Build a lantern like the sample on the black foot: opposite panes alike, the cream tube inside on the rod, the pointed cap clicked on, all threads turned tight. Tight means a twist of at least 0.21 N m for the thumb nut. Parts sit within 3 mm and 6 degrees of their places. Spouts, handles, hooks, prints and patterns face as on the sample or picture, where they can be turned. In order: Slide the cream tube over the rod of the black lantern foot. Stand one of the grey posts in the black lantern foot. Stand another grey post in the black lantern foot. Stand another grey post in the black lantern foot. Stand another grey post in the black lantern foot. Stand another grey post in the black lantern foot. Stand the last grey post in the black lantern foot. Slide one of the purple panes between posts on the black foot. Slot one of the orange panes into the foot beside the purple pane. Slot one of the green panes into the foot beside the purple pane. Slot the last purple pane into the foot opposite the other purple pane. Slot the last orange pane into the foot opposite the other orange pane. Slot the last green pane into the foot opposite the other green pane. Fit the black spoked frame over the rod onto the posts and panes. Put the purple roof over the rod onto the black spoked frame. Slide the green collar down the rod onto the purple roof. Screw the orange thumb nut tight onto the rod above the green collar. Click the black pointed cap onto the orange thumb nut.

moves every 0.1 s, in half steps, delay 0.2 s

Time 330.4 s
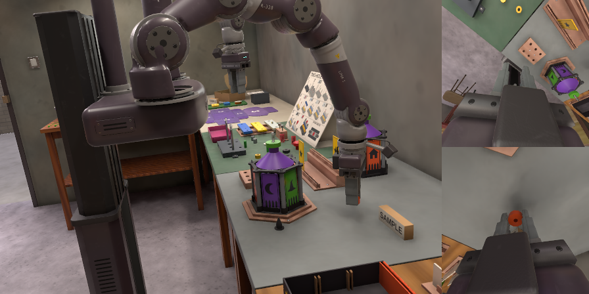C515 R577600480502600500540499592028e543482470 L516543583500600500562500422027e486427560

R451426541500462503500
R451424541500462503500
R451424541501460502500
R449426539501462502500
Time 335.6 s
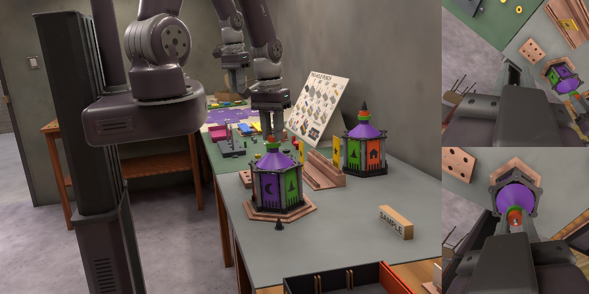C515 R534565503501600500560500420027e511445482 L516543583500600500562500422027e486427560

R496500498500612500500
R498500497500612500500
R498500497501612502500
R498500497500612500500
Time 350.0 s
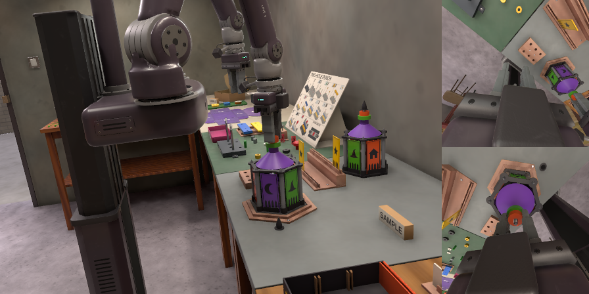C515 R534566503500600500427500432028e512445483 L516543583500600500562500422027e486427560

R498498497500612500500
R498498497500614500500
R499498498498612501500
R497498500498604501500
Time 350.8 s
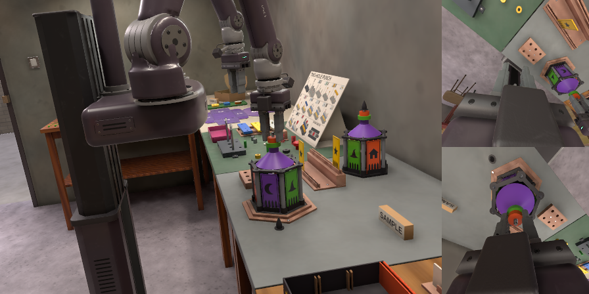C515 R534566503500600500417500556028e512445483 L516543583500600500562500422027e486427560

hold
hold
hold
R496498498
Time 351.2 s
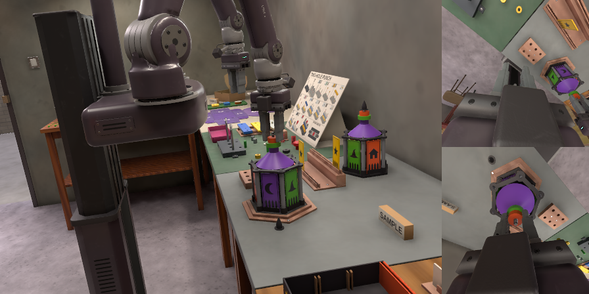C515 R534566503500600500417500556028e512445483 L516543583500600500562500422027e486427560

hold
hold
R498498497500500500512
hold
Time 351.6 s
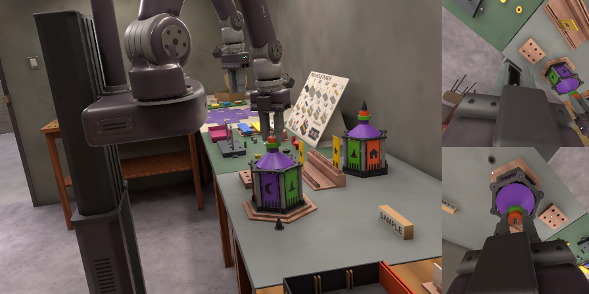C515 R534566503500600500417500556028e512445483 L516543583500600500562500422027e486427560

hold
R499498498500472500500
R499498498500430500500
R499498498500404500500
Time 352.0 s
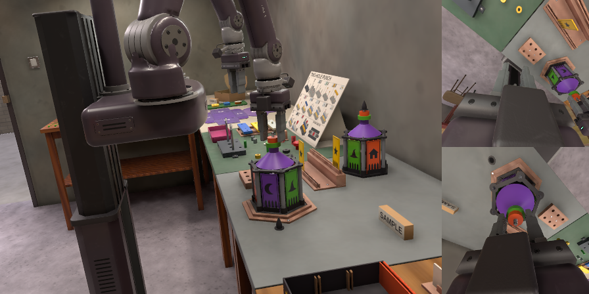C515 R534565503500600500413500549040e512445483 L516543583500600500562500422027e486427560

R499498498501394502500
R499498498501394502500
R498498497500394500500
R498498497502396499500
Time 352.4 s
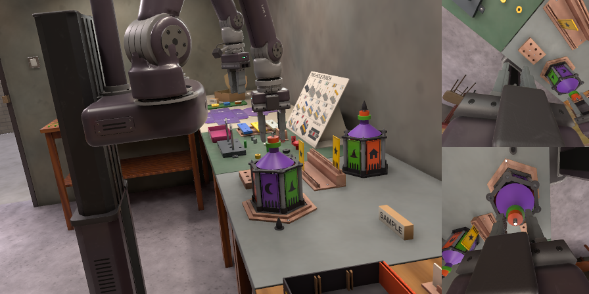C515 R534565503500600500403500477040e512445483 L516543583500600500562500422027e486427560

R499498498500396500500
R499500498500394500500
R499500498500394500500
R498498497501394502500
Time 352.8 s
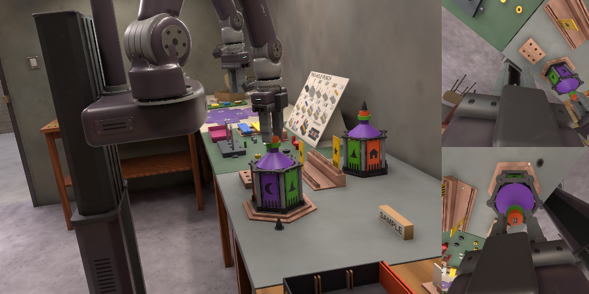C515 R534565503501600500447500415040e512445483 L516543583500600500562500422027e486427560

R498498497501396502500
R499498498500396500500
R499498498500394500500
R499498498500394500500
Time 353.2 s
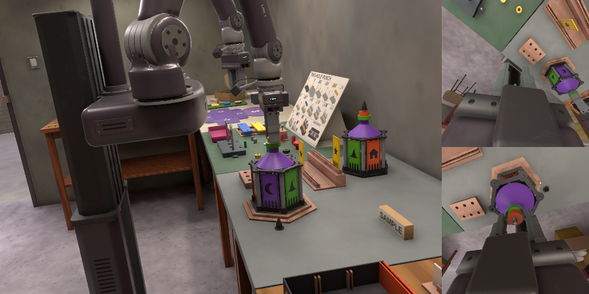C515 R534565503500600500522500403040e512445483 L516543583500600500562500422027e486427560

R499500498500394500500
R498500497502422499500
R498498497500464500500
R499498498500492500500
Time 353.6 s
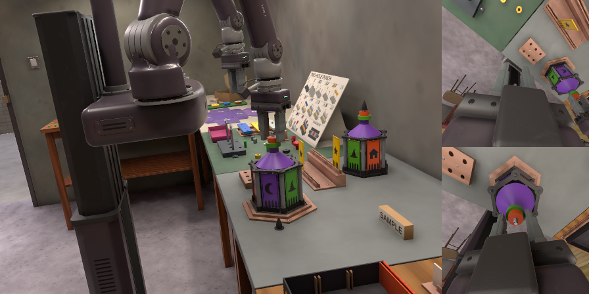C515 R534565503500600500581500441040e512445483 L516543583500600500562500422027e486427560

R499498498500500500460
hold
hold
hold
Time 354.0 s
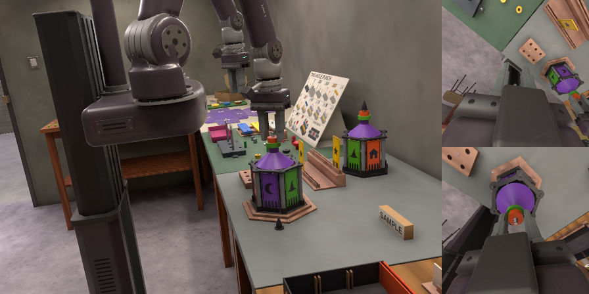C515 R534565503500600500583500444028e512445483 L516543583500600500562500422027e486427560

hold
hold
R496498498500508500500
R496500498500544500500
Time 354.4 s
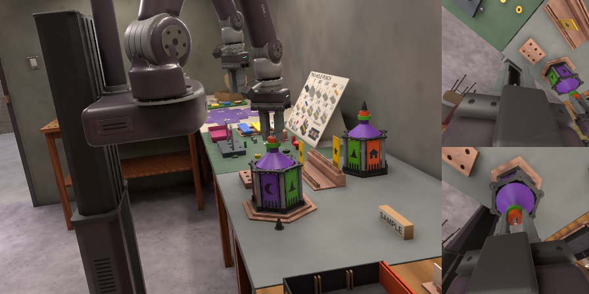C515 R534565503500600500583500444028e512445483 L516543583500600500562500422027e486427560

R499500498500584500500
R499500498500604500500
R498500497500608500500
R498500497499608498500
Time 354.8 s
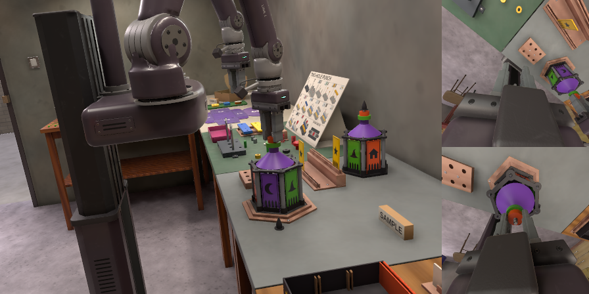C515 R534565503500600500544500410028e512445483 L516543583500600500562500422027e486427560

R498500497499608498500
R498498497500606500500
R498500497500608500500
R498500497500606500500
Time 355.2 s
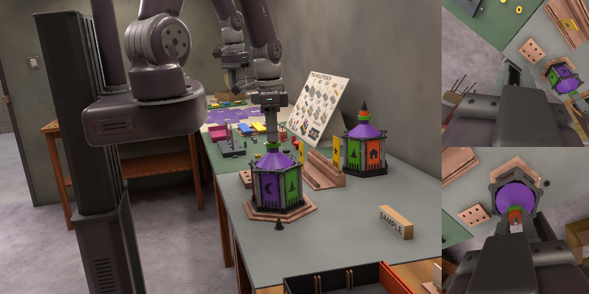C515 R534565503500600500466500406027e512445483 L516543584500600500562500422027e486427560

R498500497500608500500
R498500497500608500500
R498498497500482500500
hold
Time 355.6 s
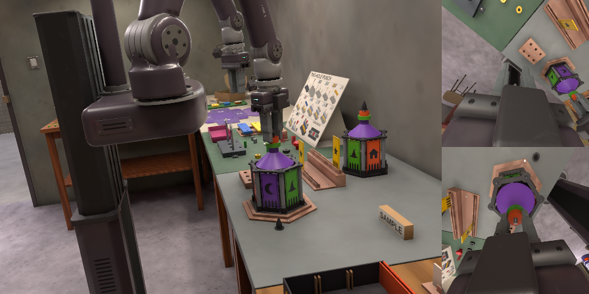C515 R534565503500600500410500457027e512445483 L516543584500600500562500422027e486427560

hold
hold
hold
R498498497500502500500
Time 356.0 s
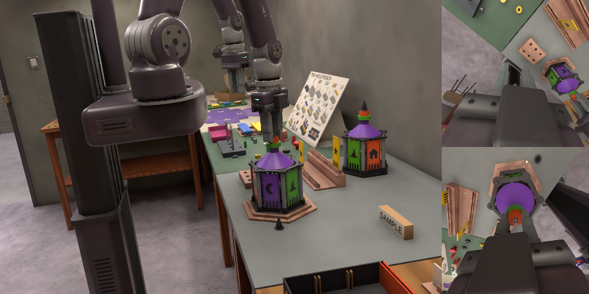C515 R534565503500600500425500434027e512445483 L516543583500600500562500422027e486427560

R498498497500516500500
R499498498500530500500
R499498498500524500500
hold
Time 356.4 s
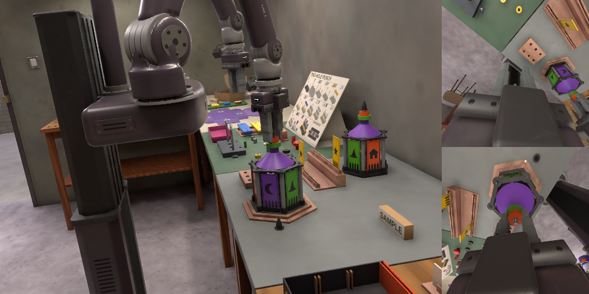C515 R534565503500600500418500442027e512445483 L516543583500600500562500422027e486427560

hold
hold
hold
hold
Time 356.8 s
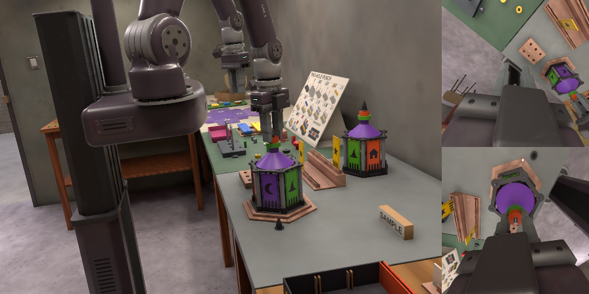C515 R534565503500600500416500445027e512445483 L516543583500600500562500422027e486427560

hold
hold
hold
R498498497
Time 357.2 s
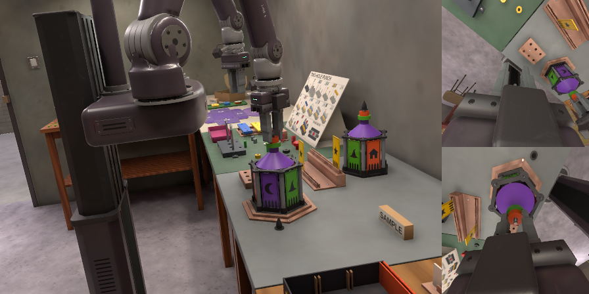C515 R534565503500600500416500445027e512445483 L516543583500600500562500422027e486427560

hold
hold
hold
hold
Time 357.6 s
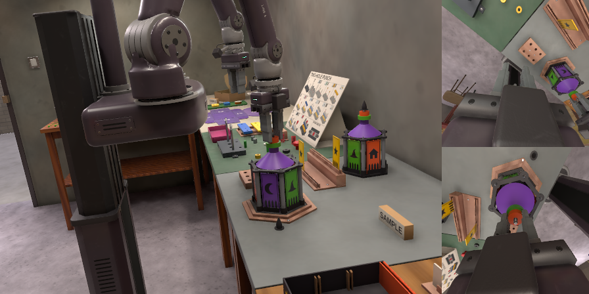C515 R534565503500600500416500445027e512445483 L516543583500600500562500422027e486427560

hold
hold
hold
hold
